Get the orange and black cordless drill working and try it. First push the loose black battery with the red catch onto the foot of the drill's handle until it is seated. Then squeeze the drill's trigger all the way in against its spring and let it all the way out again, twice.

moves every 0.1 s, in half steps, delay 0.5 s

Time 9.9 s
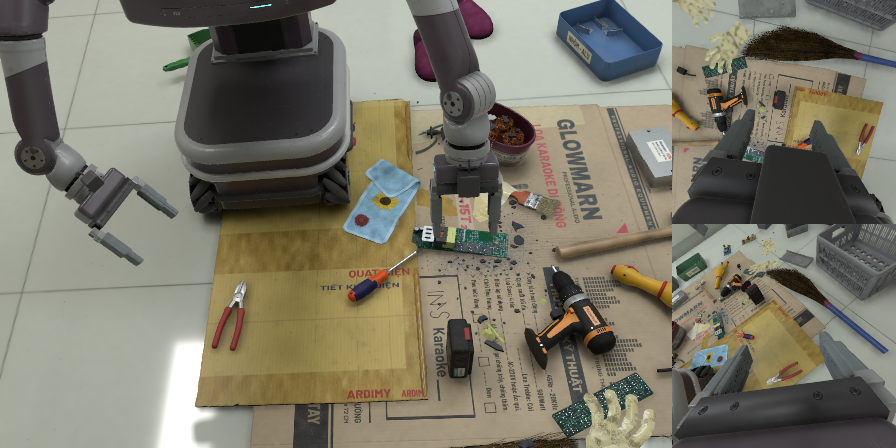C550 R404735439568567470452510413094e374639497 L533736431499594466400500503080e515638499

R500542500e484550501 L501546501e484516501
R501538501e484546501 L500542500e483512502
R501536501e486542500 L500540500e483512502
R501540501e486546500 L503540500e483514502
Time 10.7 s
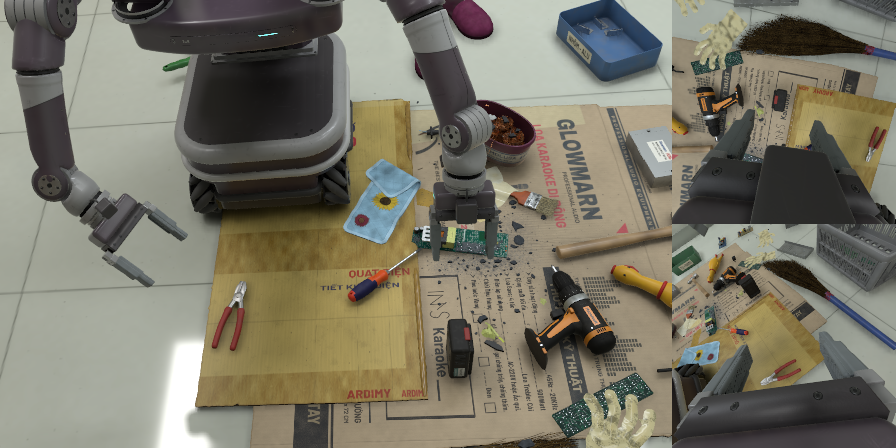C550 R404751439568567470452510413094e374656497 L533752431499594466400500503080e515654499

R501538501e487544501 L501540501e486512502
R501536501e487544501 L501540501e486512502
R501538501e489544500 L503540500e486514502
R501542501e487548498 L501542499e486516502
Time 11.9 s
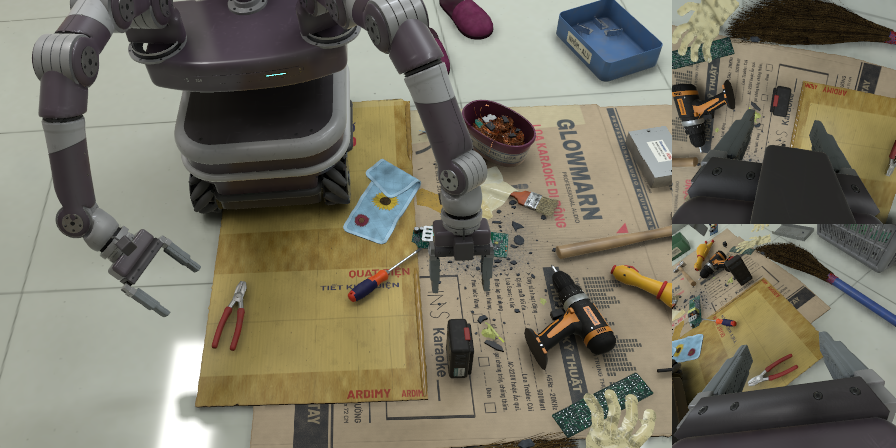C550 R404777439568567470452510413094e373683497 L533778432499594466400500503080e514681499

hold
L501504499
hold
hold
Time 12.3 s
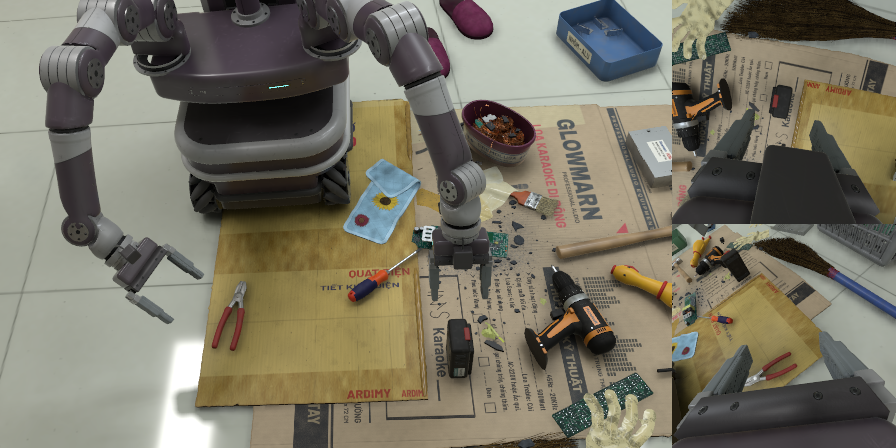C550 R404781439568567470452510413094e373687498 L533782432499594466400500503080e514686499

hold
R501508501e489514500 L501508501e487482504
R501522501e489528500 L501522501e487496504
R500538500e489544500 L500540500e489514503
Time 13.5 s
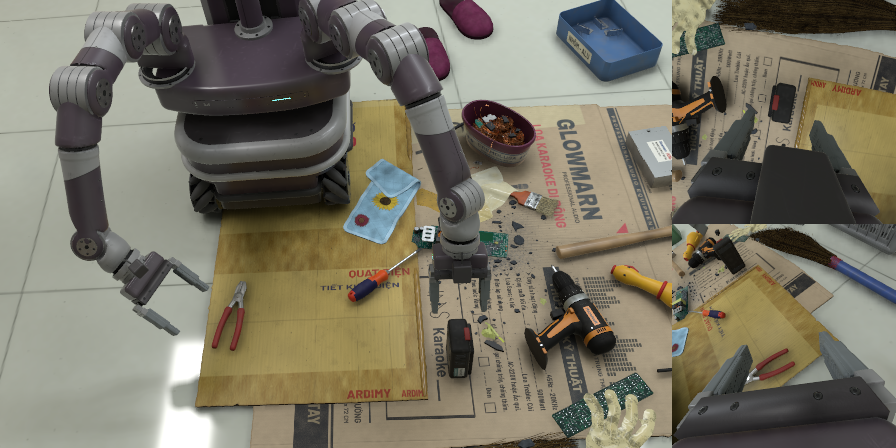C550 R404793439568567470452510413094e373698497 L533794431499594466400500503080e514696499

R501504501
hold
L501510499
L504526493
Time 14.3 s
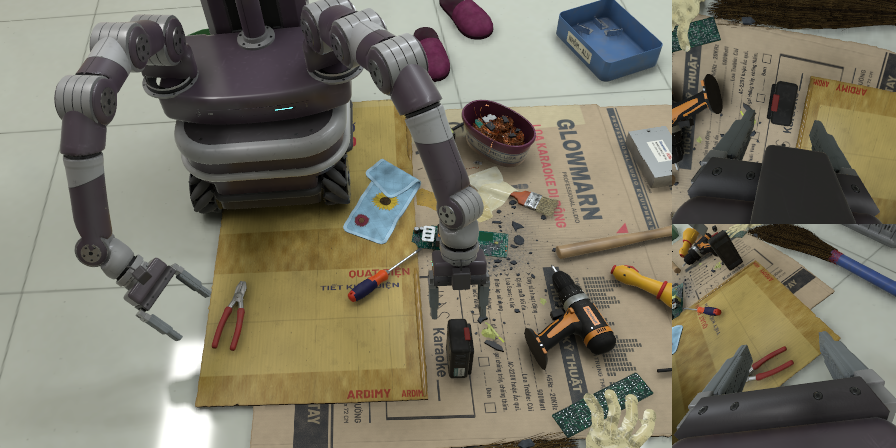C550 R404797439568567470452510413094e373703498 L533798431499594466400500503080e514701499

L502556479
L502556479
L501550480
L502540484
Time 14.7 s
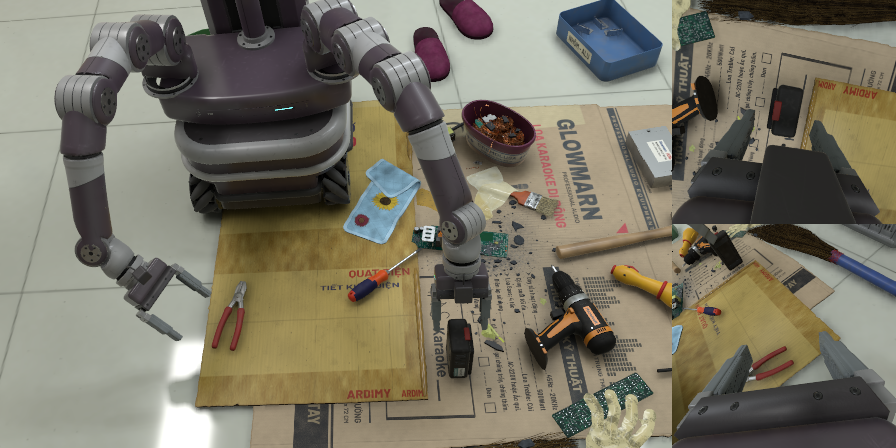C550 R404797439568567470452510413094e373703498 L534807429499594466400500503080e515710497

L502526487
L502514493
L502506496
hold
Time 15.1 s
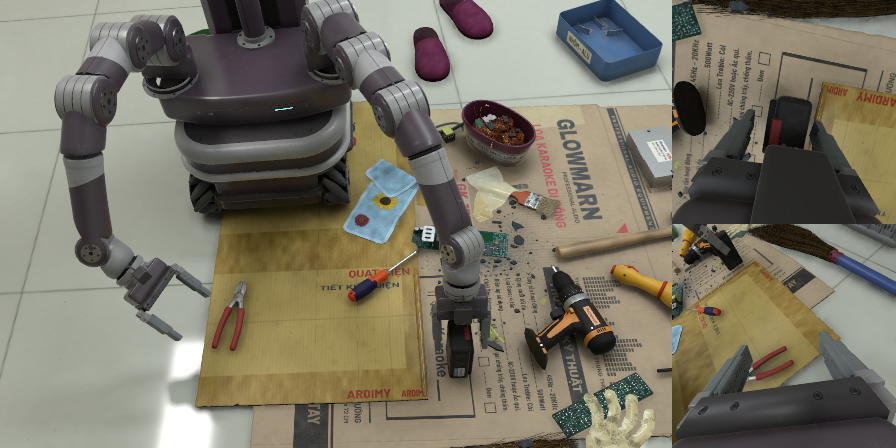C550 R404797439568567470452510413094e373703498 L535819425500594467400501503080e514724495

L503502497500500500460
L503504497500500500460
L503504497500500500460
L501504499500500500490
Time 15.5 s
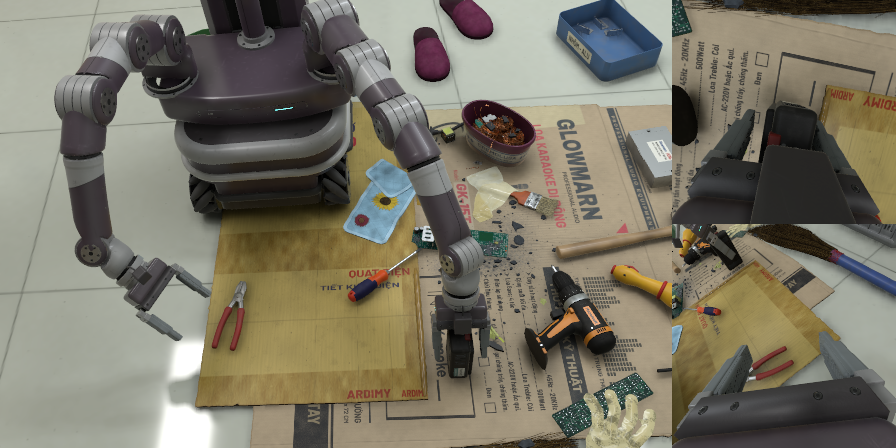C550 R404797439568567470452510413094e373703498 L534823423500594466400501503080e514732495

L501504499500500500490
L501504499499500501490
hold
hold
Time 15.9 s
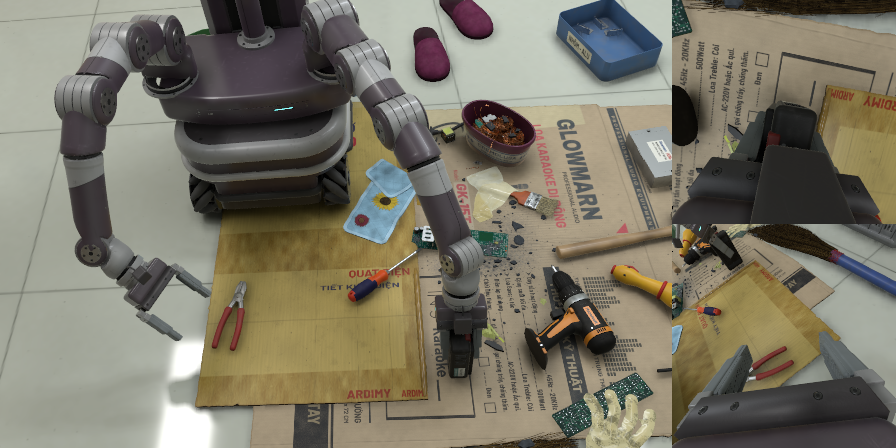C550 R404797439568567470452510413094e373703498 L535823423500594466400501503050e514732495

hold
hold
L493490498
L479474501
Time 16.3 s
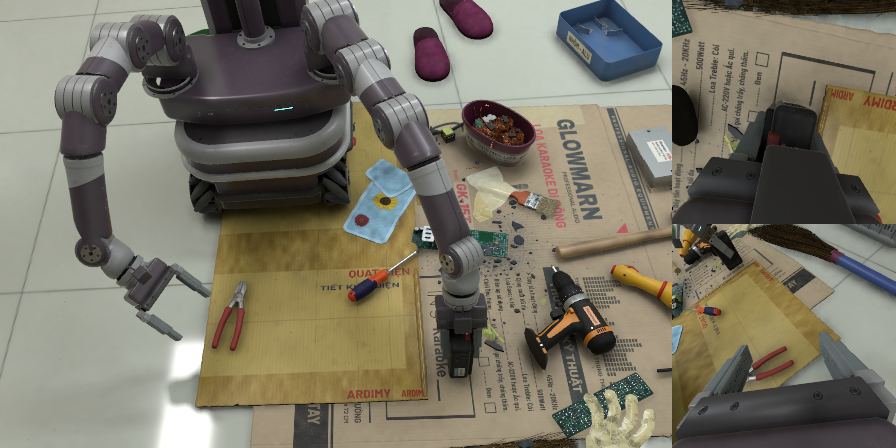C550 R404797439568567470452510413094e373703498 L535823424500594466400501503050e514731495

L456458503500502500500
L432460509501504501500
L413472513500506500500
L399490515500508500500
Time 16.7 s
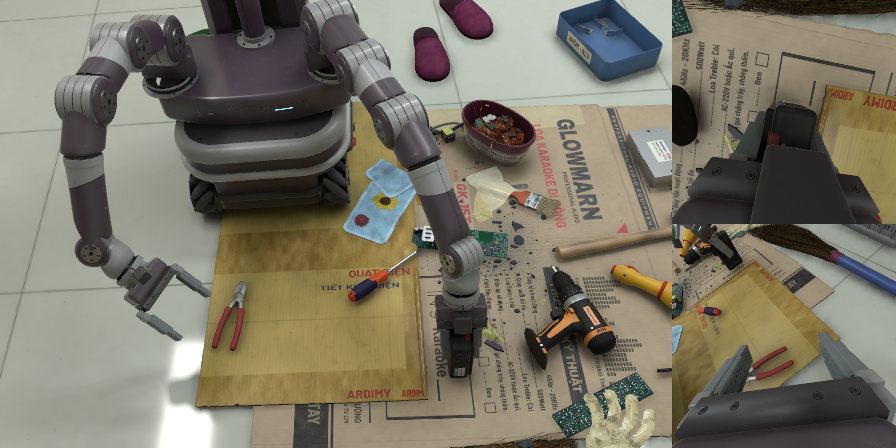C550 R404797439568567470452510413094e373703498 L534823424499594466400500503050e514730495

L393500518501510501500
L393500518500508503500
L395500520501508501500
L396500521501508501500
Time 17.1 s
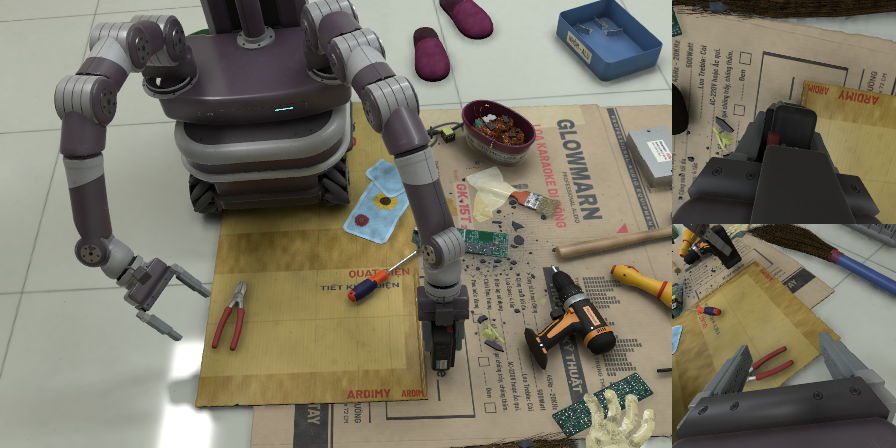C550 R404797439568567470452510413094e373703498 L523815425499594466400501504050e510719493

L397500523500508500500
L399500524500508500500
L398502523499508501500
L402502521500508503500
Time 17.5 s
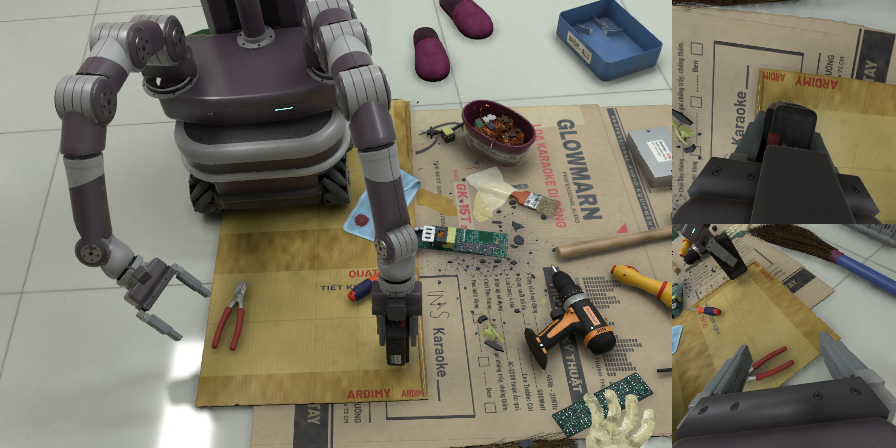C550 R404797439568567470452510413094e373703498 L498815429497594467401501511050e495709492

L417512517501508501500
L433520514
L456530509499502501500
L473530503
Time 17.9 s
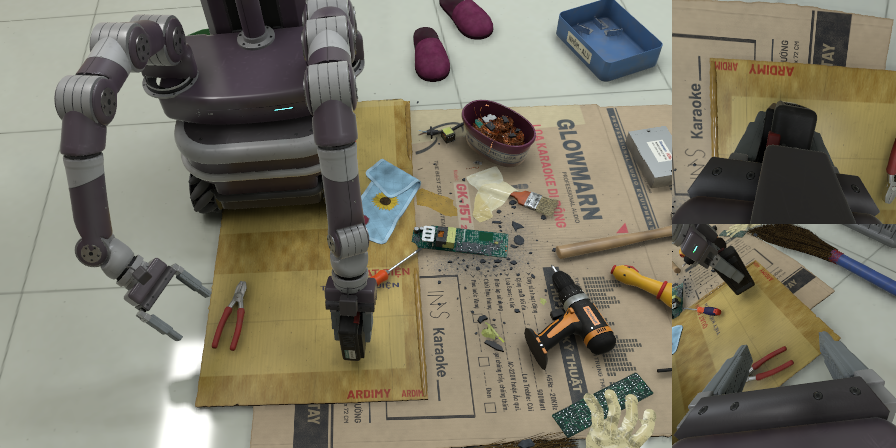C550 R404797439568567470452510413094e373703498 L479815432496594467401502516050e484705492

L487526501
L494516500500502503500
L501508501
hold
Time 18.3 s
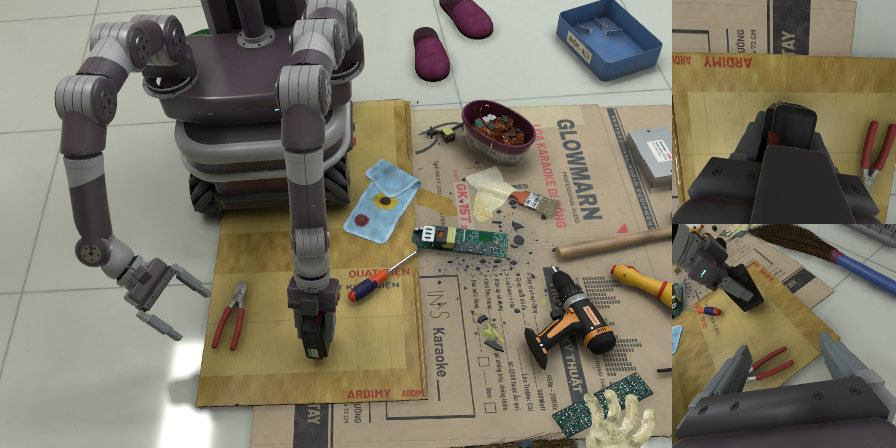C550 R404797439568567470452510413094e373703498 L462818435495594467402502519050e472706492

L508508503
hold
L510510502501500501540
L510510502501498501540
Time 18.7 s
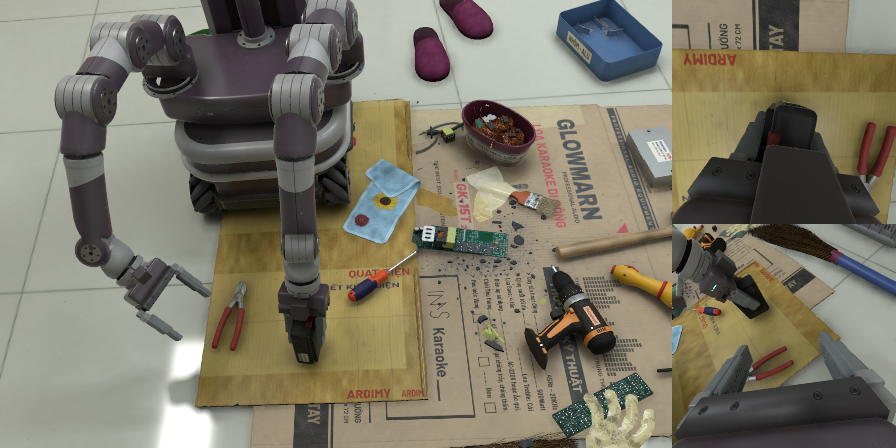C550 R404797439568567470452510413094e373703498 L457821435495594466402502520050e468710492

L510510502501498501540
L508502500499500501511
L508498500
L504480502506500500500
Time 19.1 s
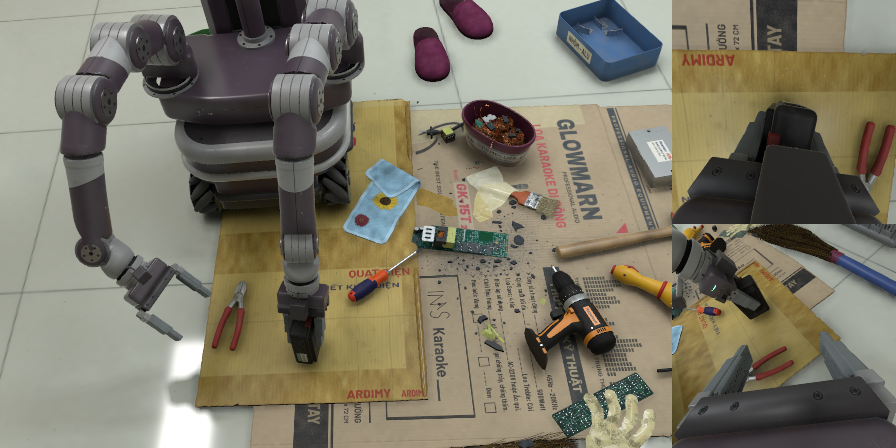C550 R404797439568567470452510413094e373703498 L457821435494594467402502521051e468710492

L503456503513500502500
L507432504518502499500
L514416506523502495500
L539418507520504486500
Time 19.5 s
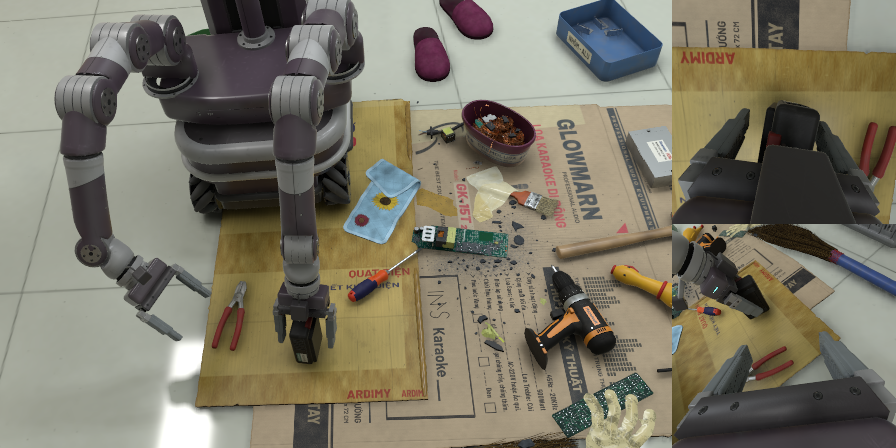C550 R404797439568567470452510413094e373703498 L457823436495594466402502520094e468711491

R503500500 L568432508518508481500
R511504500500498500500 L595460507511512476500
R520508501499496499500 L609484504504512475500
R531510501497494500500 L615500502501514475500
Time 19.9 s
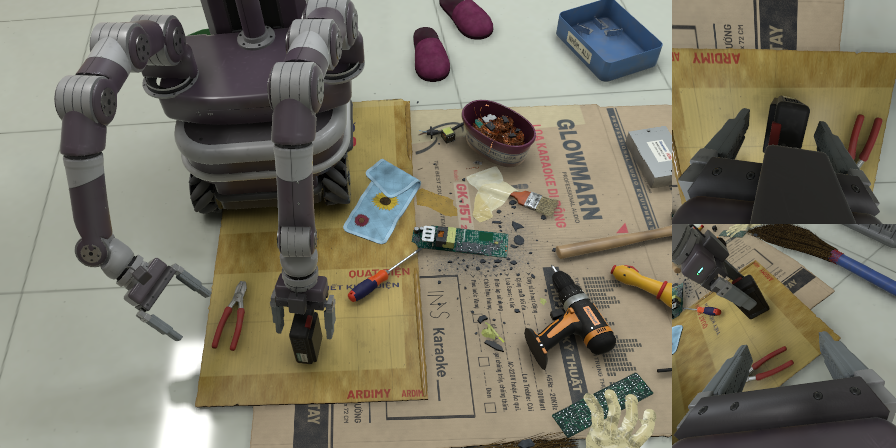C550 R404797439568567470452510413094e373703498 L458809437496597477402501521094e469701494

R540512501496492501500 L615506502499514473500
R544512500496490501500 L617508502501514472500
R545514501497490500500 L616508500498514472465
R544514503497492500500 L615512502498514472500
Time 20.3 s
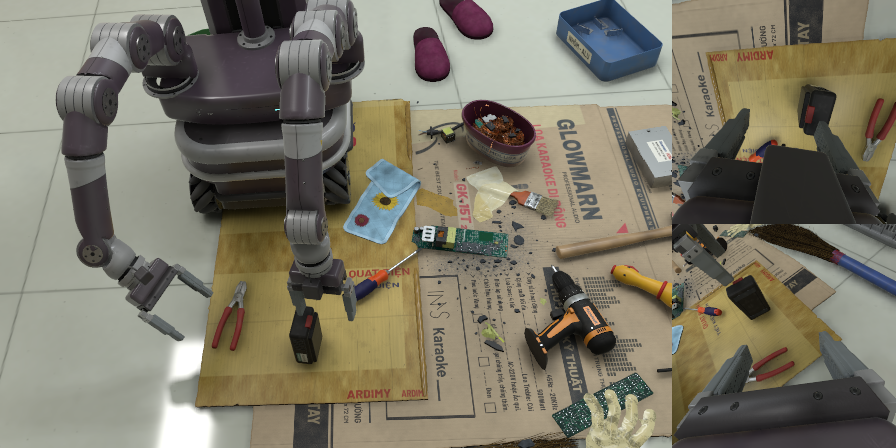C550 R406798439569566471453510412094e374704497 L476799438510598484405514528094e476694495

R544514503497492500500 L615516502498516472500
R542514501496492498500 L613518500499516470500
R542514501496492498500 L612520499498516469500
R544514500497492500500 L612522499498516469500
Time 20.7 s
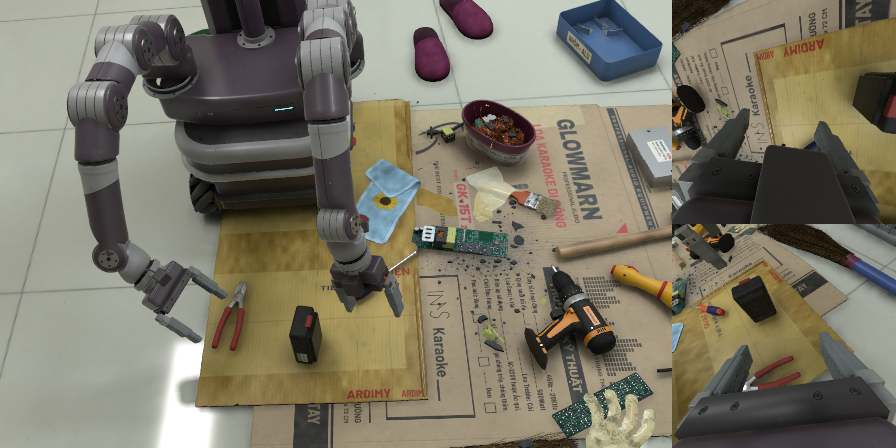C550 R413800439570566473459507409094e378706496 L497800438524595483412529537094e482695495

R544512500496490501500 L612520499497516470500
R544514503496490501500 L612520499497516470500
R542514501497492500500 L612522499497516470500
R542514501497492500500 L610522498497516470500
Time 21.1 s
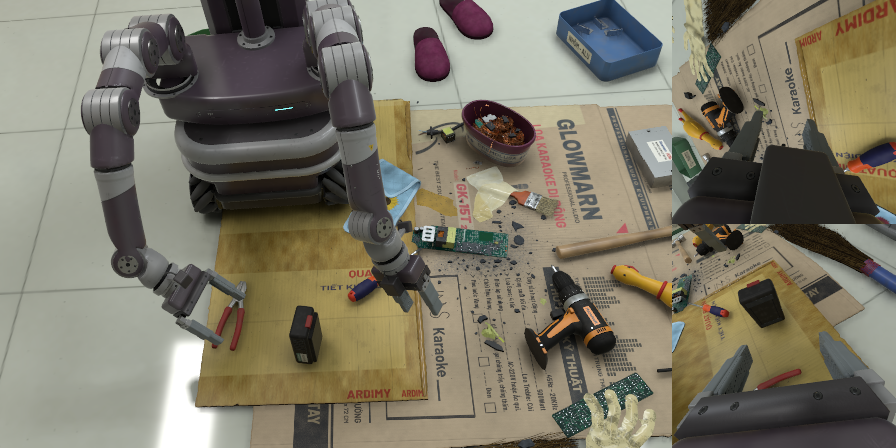C550 R424803439572565477465505407094e384711495 L523804439542588477426548547059e493700494

R542514501496492498500 L608522497498514472500
R545514501496490498500 L596530500498510477500
R542514501497492500500 L583538501498508486500
R534512501497494500500 L561536500
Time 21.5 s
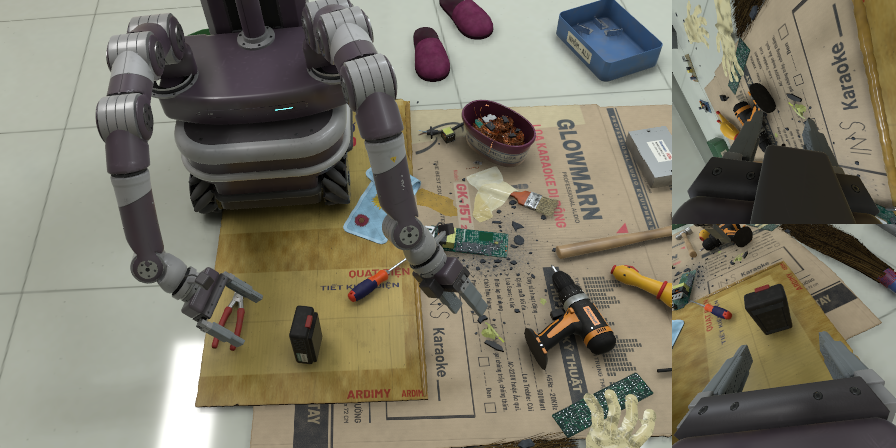C550 R432806439573565480471503404094e388713494 L543807439555579471441561553059e501707494

R523508501497496500500 L538528500
R511504500 L517516498
L507508499
hold
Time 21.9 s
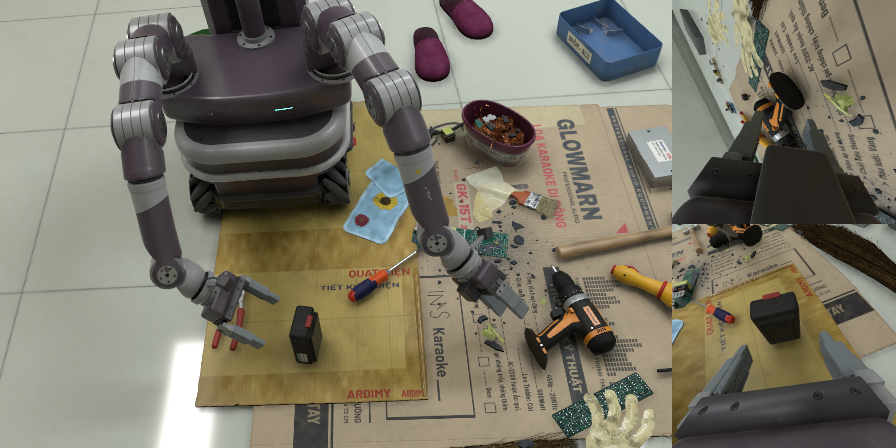C550 R441808440575564483477501403094e394718493 L564812439564568465457570557059e511718496

hold
hold
hold
R500502497 L500504497
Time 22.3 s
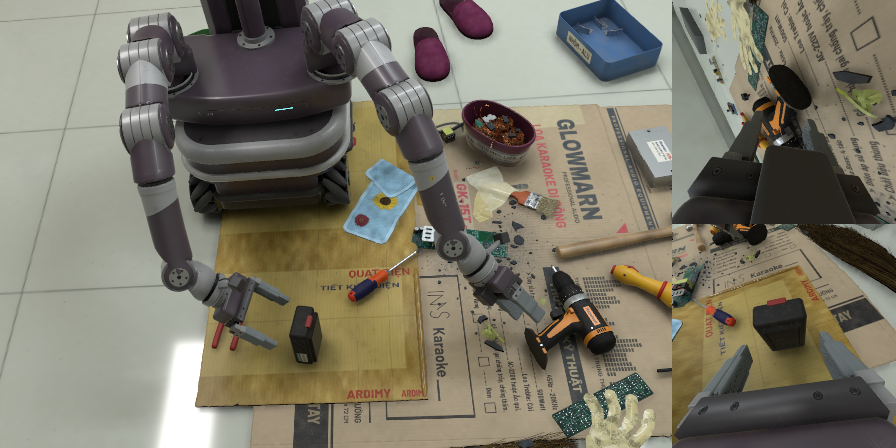C550 R445810440575564484479500402094e397720493 L571817439565567464459571557059e516726498

R499502496
hold
L500502497
hold
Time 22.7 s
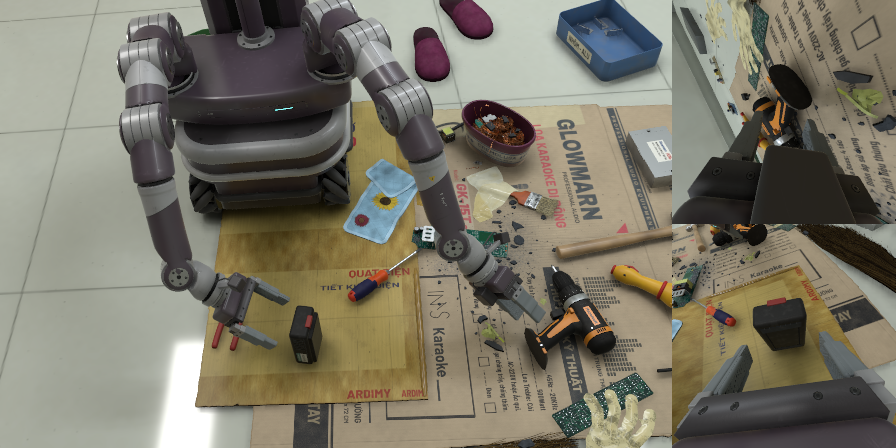C550 R445810440575564484479500402094e397720493 L571817439565567464459571557059e516726498

hold
L514514498501500499495
L528526495
L536538491
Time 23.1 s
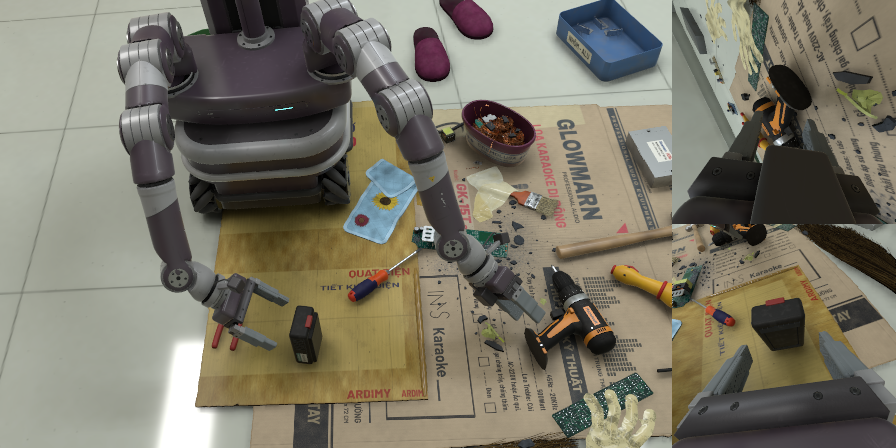C550 R445810439575564484479500402094e396721493 L571817439565567464459571557059e516726498

L539540483
L539542480
R500500500 L537538476
L530532477
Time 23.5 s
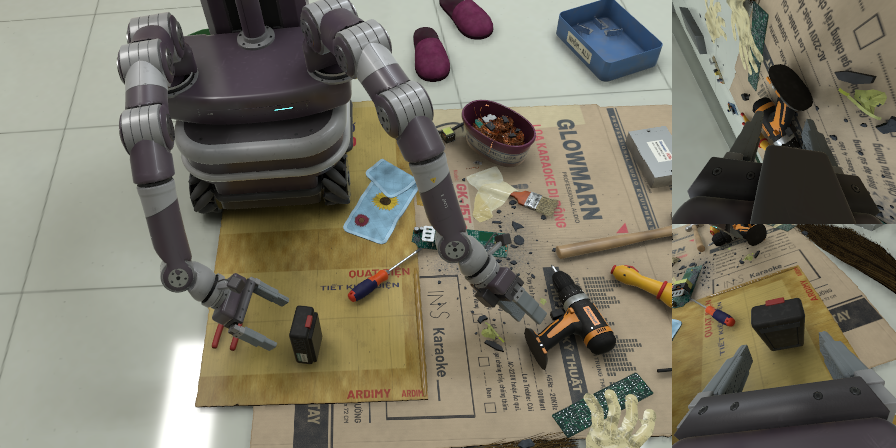C550 R445810439575564484479500402094e396721493 L573819439565567464459571558054e517730498

L522524482
L513514488
L504504493
L504504493500500500500
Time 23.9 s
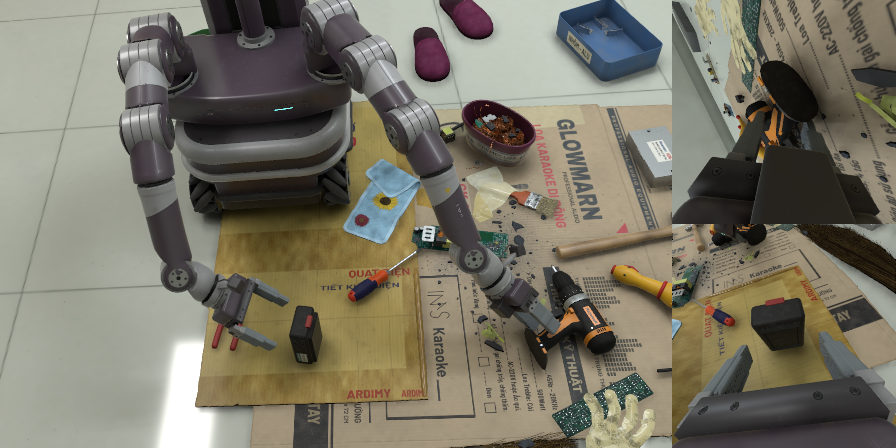C550 R445810439575564484479500402094e396721493 L580826437565567464459571558054e519740499

hold
hold
hold
L503506492500500500505
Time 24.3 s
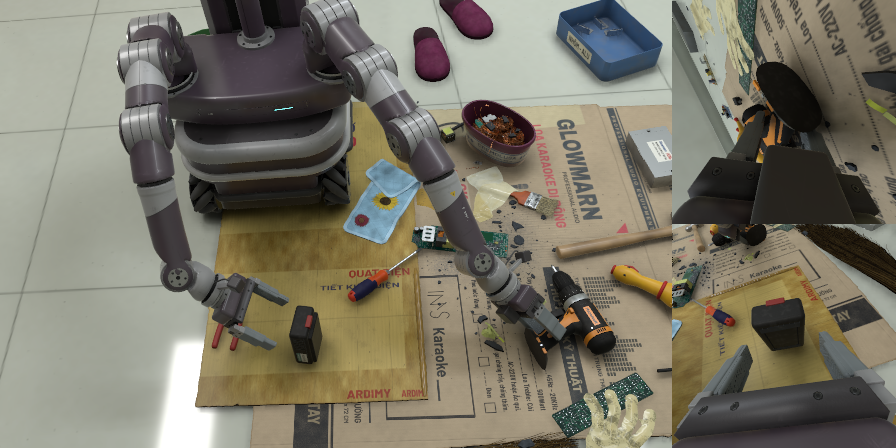C550 R445810439575564484479500402094e396721493 L582828435565567464459571558054e520747501

hold
hold
hold
L499504496
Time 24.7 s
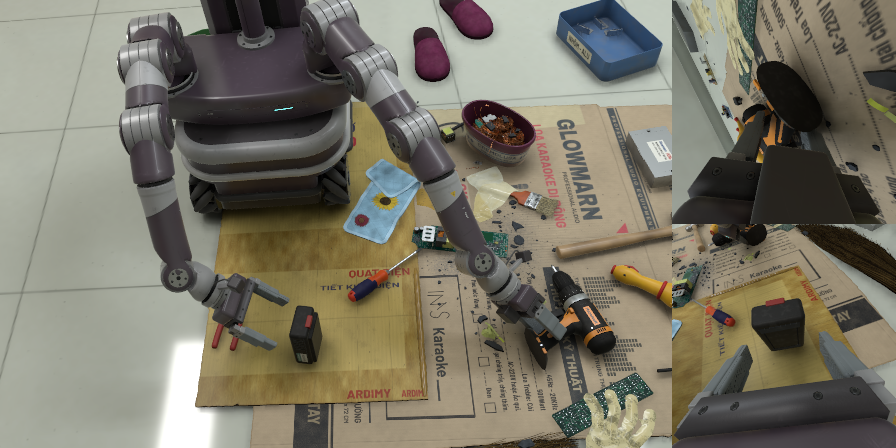C550 R445810439575564484479500402094e396721493 L582828435565567464459571558054e520747501

L490496501
L479482509
L470468515
L464464517
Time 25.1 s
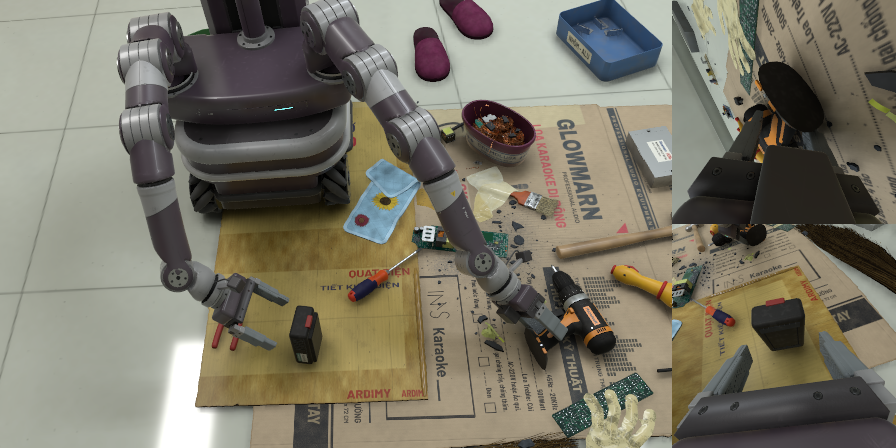C550 R445809439575564484479500402094e396721493 L582828435565567464459571558058e520747501

L463462519
L467466517
L474476513
L483486508
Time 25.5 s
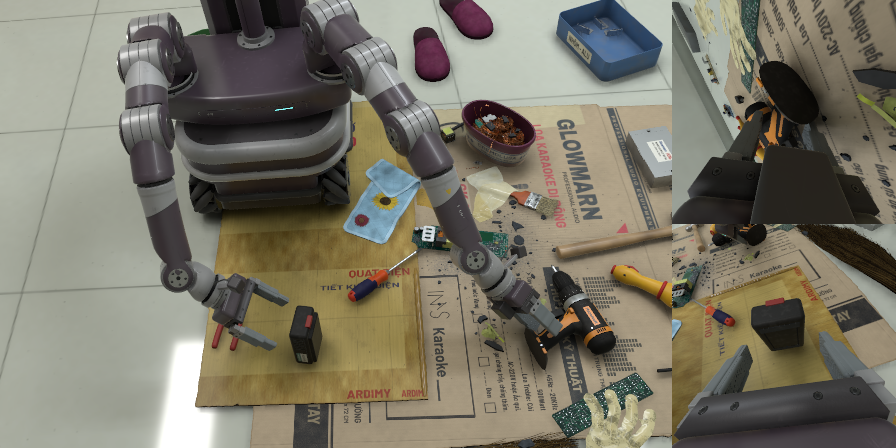C550 R445810439575564484479500402094e396721493 L578824438565567464459571558059e519737499

hold
hold
L501504499
hold
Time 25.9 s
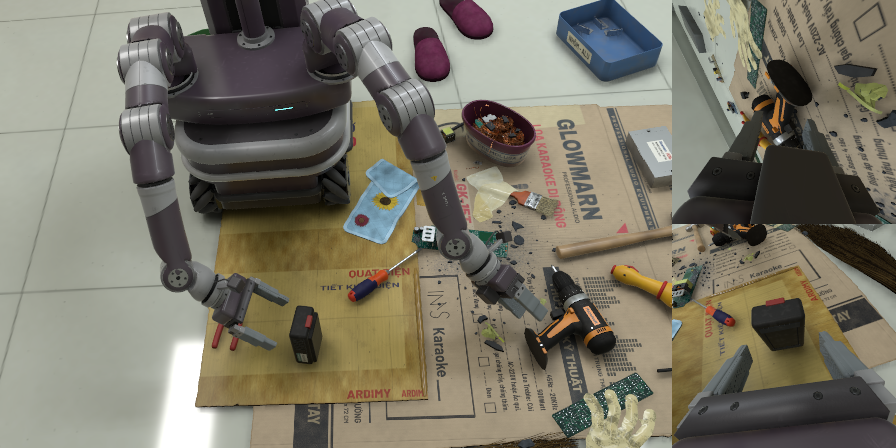C550 R445810439575564484479500402094e396721493 L571816441565567464459571558059e516725499

L507508496500500500495
L516520491
L527532485
L536540480500498500500
